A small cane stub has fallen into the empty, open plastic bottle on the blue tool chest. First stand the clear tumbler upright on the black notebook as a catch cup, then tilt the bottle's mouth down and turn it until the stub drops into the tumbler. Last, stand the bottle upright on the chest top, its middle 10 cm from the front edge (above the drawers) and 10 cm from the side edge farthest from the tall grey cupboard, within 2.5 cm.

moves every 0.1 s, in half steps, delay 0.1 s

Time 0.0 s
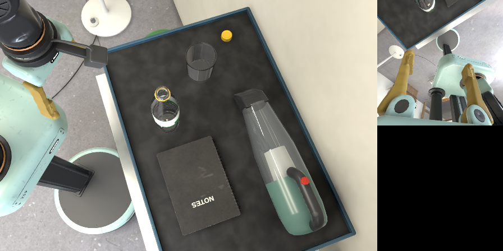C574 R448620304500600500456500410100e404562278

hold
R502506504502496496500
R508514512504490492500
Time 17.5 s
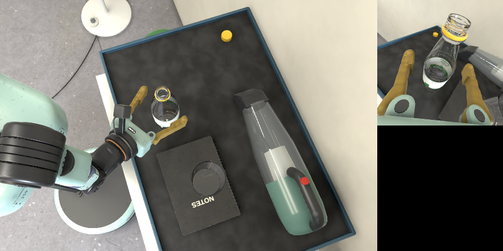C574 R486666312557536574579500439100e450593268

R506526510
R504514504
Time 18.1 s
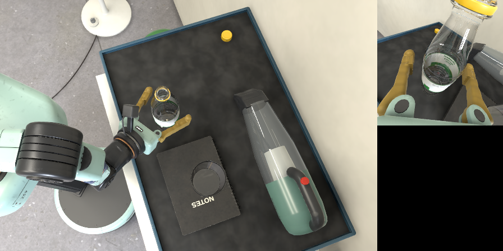C574 R487672314556537574580500440100e453599270

R500500500500500500460
hold
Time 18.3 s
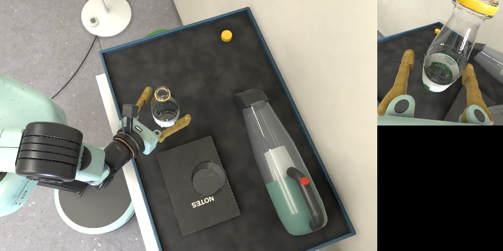C574 R487672314556537574580500440100e453599270

hold
R500500498500500500460
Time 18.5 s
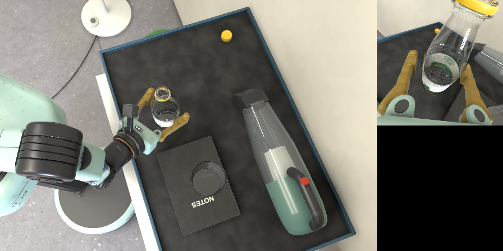C574 R487672314556537574580500440076e453599270

R500500500500500500460
R500500500500500500490
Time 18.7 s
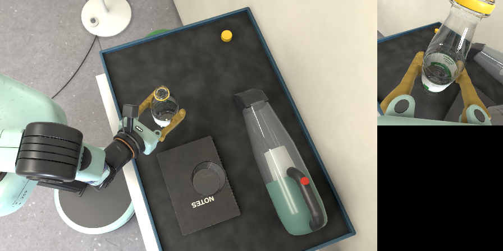C574 R487672314556537574580500440060e453599270

R498496500500500500490
R500478500500500500490
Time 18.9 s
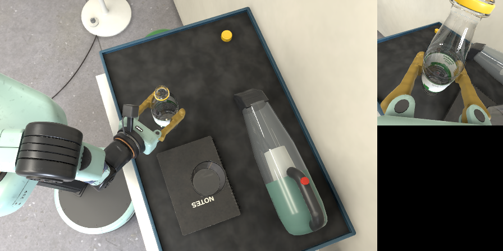C574 R487672314556537574580500440059e453599270

R500458500500500500490
R500446500
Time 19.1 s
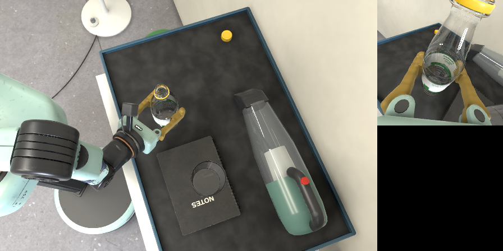C574 R487670314556537574580500440059e452597271

R500446500
R500464500
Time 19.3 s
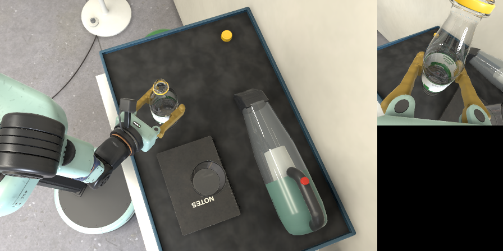C574 R487663314556538574580500440059e449591271

hold
hold
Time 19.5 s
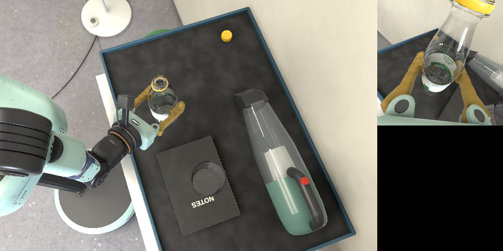C574 R487660314556537574580500440059e447588271

hold
hold
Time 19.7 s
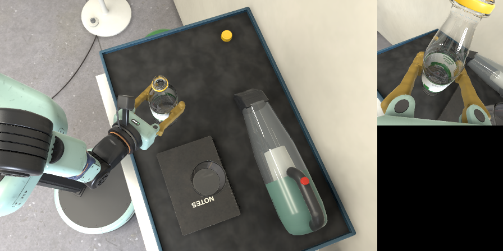C574 R487660314556537574580500440059e447588271

hold
R504498498504506504500
R510498498510512508500
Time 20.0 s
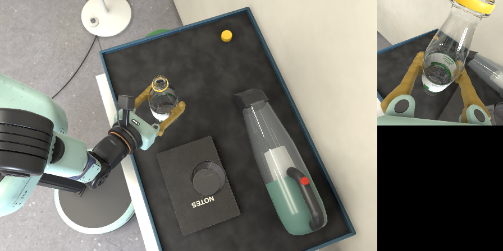C574 R487660314556537574580500440059e447588271

R514498496516518514500
R518498496520522516500
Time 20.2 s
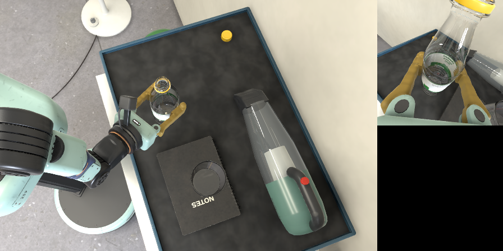C574 R488660314558536573577505436059e447588271

R520498494522524516500
R520498494522526516500
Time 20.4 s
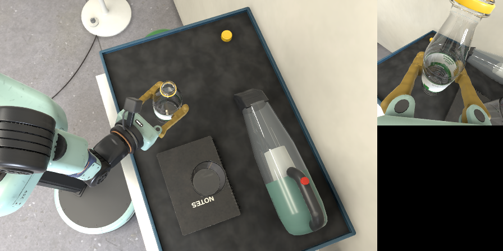C574 R490659313562534571571514431059e448589272

R520496494524526516500
R518496494524524516500
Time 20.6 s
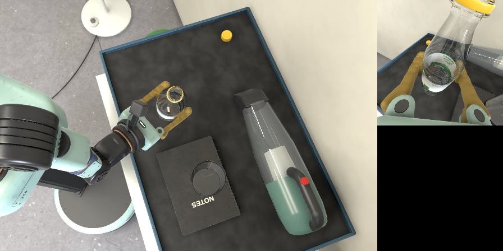C574 R493659313566533568563524426059e448589273

R520496492524524516500
R520498494526524516500
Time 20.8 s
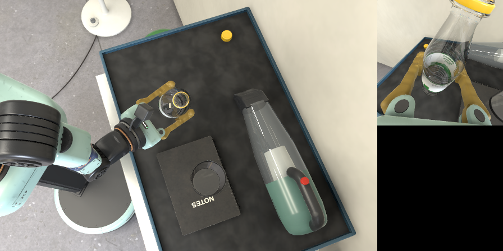C574 R495659312570531564555535424059e449590274

R520498494526524514500
R520496494526524514500
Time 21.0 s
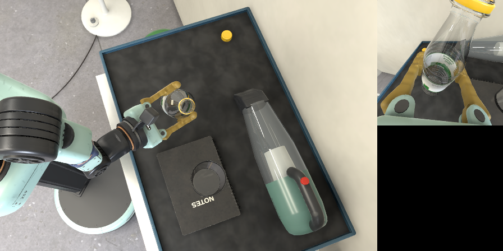C574 R497659312574529561545545423059e449591276

R520496492526522512500
R520496494528522512500
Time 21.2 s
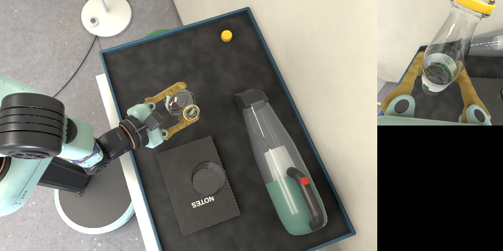C574 R499658311578528557535555424059e449591277

R522496494528522512500
R522496494528524510500
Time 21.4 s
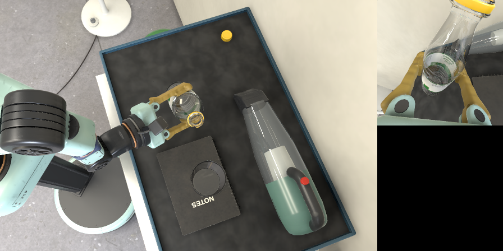C574 R502658310581526553527564428059e450592279

R522498494528522510500
R522498494530522510500
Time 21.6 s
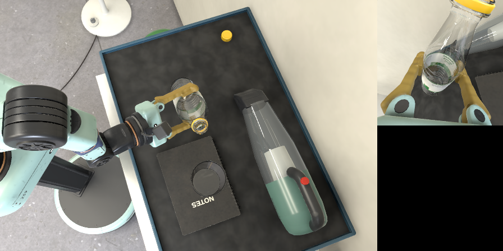C574 R504658310584524548518573434059e450593281

R522498494530522510500
R522496496530520508500
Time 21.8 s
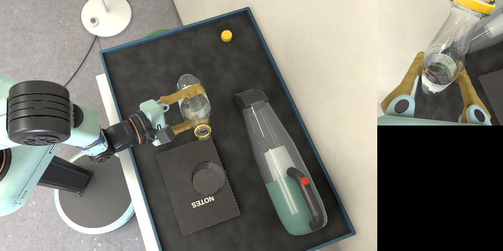C574 R507658309587522544510580441059e450594282

R524498494532520508500
R524498494532520506500
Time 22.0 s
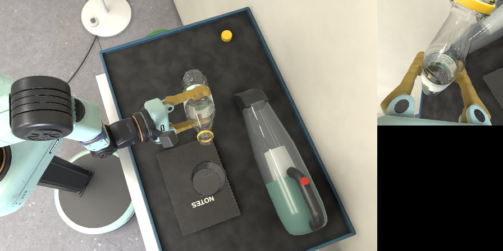C574 R509657309590520540503587450059e450595284

R522496494532518506500
R518496492532516506500
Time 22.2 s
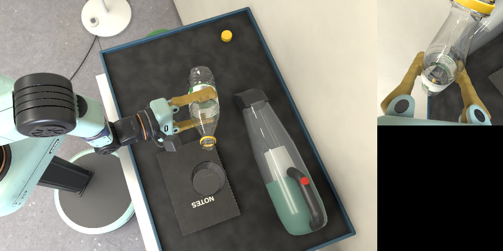C574 R511657308591518536498591459059e451596286

R518496490534516506500
R518494490534516504500
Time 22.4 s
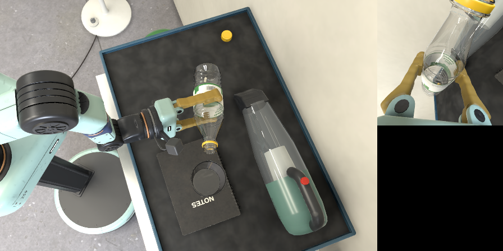C574 R514657308594516532493596473059e451597287

R514494490534514504500
R512492488536512504500
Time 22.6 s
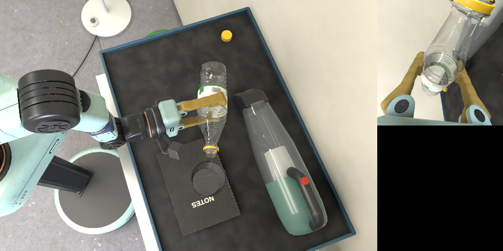C574 R516656306595514528490599486059e451598288

R510490486538510502500
R508490484536508502500
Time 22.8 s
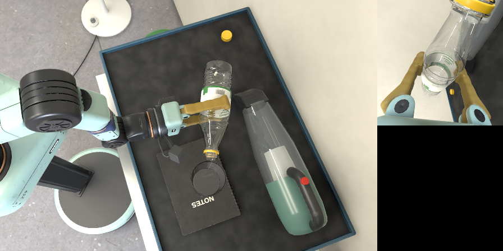C574 R517655305596512525488599500059e451599288

R508492482536508502500
R508490480536508502500
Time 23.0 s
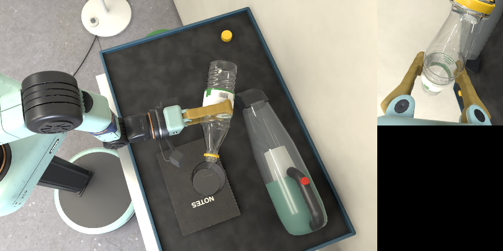C574 R518655304597509524488599511059e451599287

R506488480536508502500
R506488478538508500500
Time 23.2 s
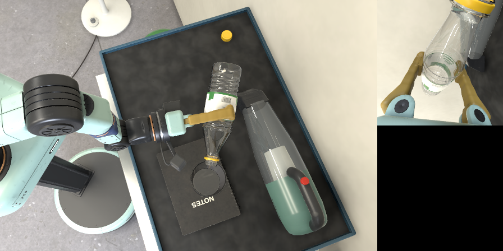C574 R519654302597507522487596525059e452600287

R506490476538508500500
R504490474536506500500
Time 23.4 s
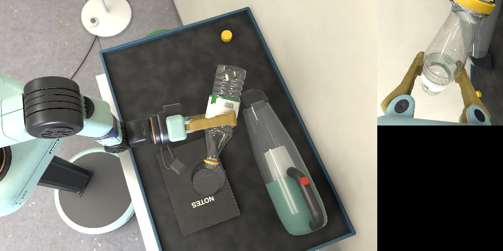C574 R520652299598504520488590542059e452600286

R504488472536506500500
R504488470538508500500
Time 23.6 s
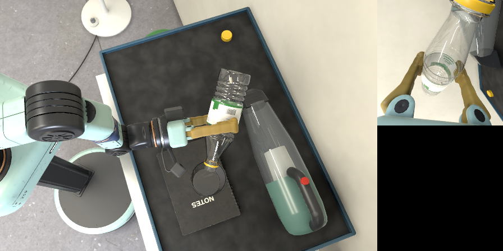C574 R521651297598502518488583554059e452600284

R504490468538508498500
R502490468536508498500
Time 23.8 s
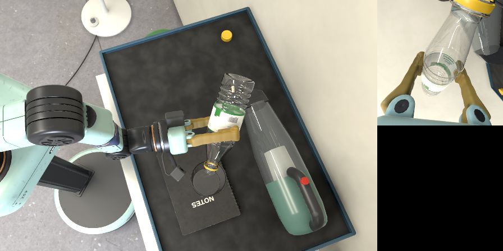C574 R521650294599500515490575566059e452600283

R500492470532506498500
R500494474528506498500
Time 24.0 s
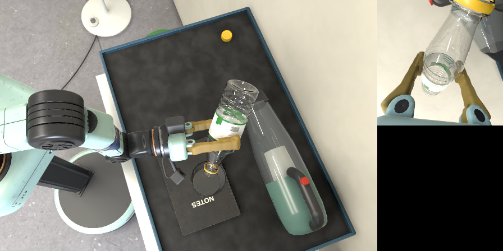C574 R521649290599497512492565576059e453600282

R500494478524504498500
R500496484518504498500
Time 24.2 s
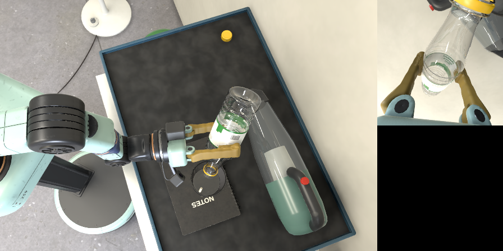C574 R521648287599495510494556583059e453601280

R500498490
hold
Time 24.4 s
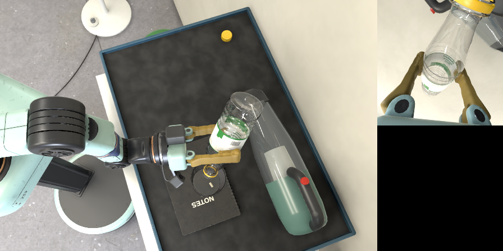C574 R522648285599494508496550586059e453601280

R500500500500500500500
hold
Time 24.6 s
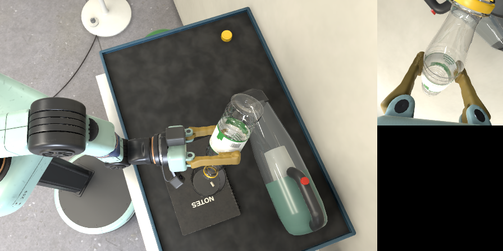C574 R522648285599494508496549587059e453601279

R498500502
R498498508492498502500
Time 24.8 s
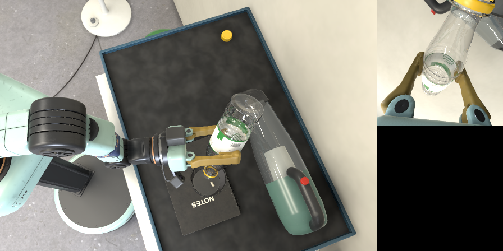C574 R522648285599494508496549587059e453601279

R498496514484496502500
R496496522474494502500
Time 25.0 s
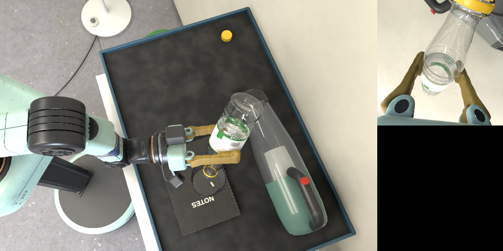C574 R521648286599495509495551586059e453601280

R492498528468492502500
R488500532466490502500
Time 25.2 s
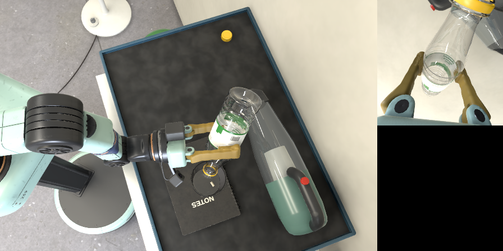C574 R521647288599496511493559581059e453599280

R486500534466488502500
R484504532464486500500
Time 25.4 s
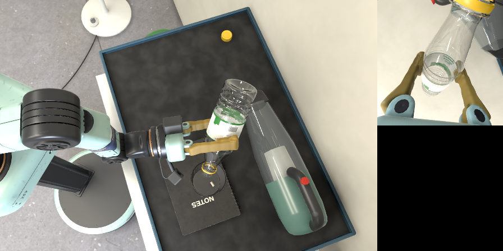C574 R520647291599498515490569572059e452598282

R482504530464486498500
R480506530466486498500
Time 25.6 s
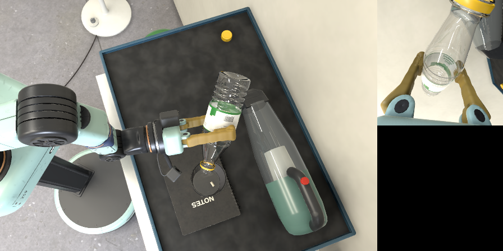C574 R518648295598501520487578562059e451597282

R480506530468484498500
R478506530468484498500
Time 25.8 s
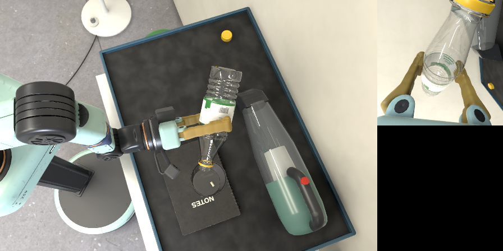C574 R516648298597503524485585550059e451596283

R476508530468482496500
R476508530468482494500
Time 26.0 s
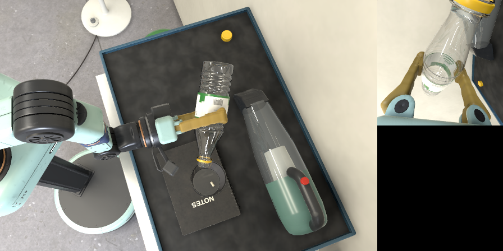C574 R514649302595506529483591539059e451595283

R476510528468482494500
R476510528468480494500
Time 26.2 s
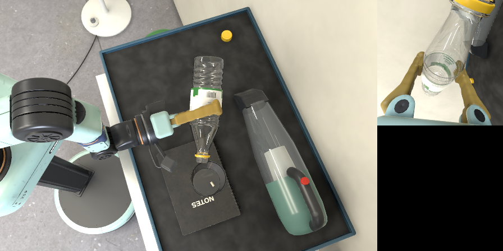C574 R511650305593507535483595526059e450595283

R474510528470480492500
R474510528470480492500
